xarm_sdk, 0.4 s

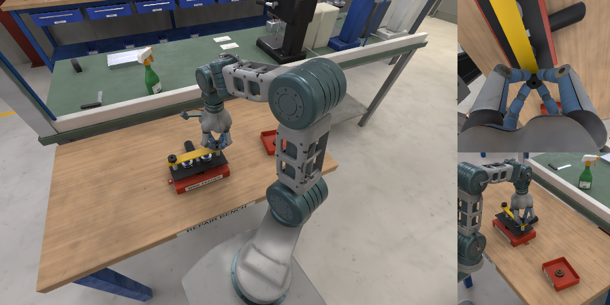R 476 -83 138, 0 0 -100, 35 -94 0, 22, tips 0 -20 156, 21 0 157, 0 21 157, -20 0 157. Base. Camera 8 126 688, 56 -31 -76, -48 -88 0
arm.set_servo_cartesian([476.0, -83.5, 137.9, 179.8, -0.1, 20.3])
arm.set_gripper_position(118)
arm.move_thumb(0.0, -20.2, 156.0)
arm.move_index(20.8, 0.0, 156.8)
arm.move_middle(0.0, 21.1, 156.8)
arm.move_ring(-20.5, 0.0, 156.8)
base.move(0.0, 0.0, 0.0)

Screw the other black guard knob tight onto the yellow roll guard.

arm.set_servo_cartesian([476.1, -83.4, 138.8, 179.9, -0.1, -30.3])
arm.set_gripper_position(40)
arm.move_thumb(0.0, 8.2, 137.2)
arm.move_index(-21.6, 0.0, 123.7)
arm.move_middle(0.0, -21.4, 123.6)
arm.move_ring(22.0, 0.0, 123.6)
base.move(0.1, 0.0, 0.0)
